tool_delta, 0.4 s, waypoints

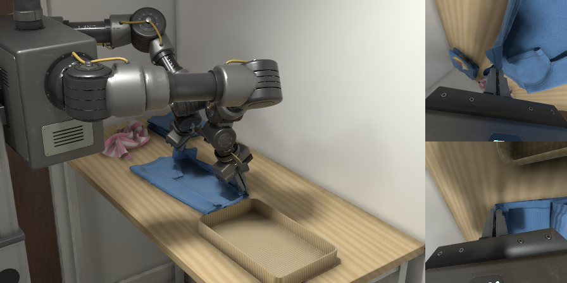R 85 831 1551, 33 90 28, -69 43 -59, 4. L -98 781 1725, -11 77 63, -64 43 -63, 4. Base. Camera 867, 0 41 91, 100 0 0

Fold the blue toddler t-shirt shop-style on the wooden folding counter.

R499500500501500500496 L500504500500500496502 B500500500
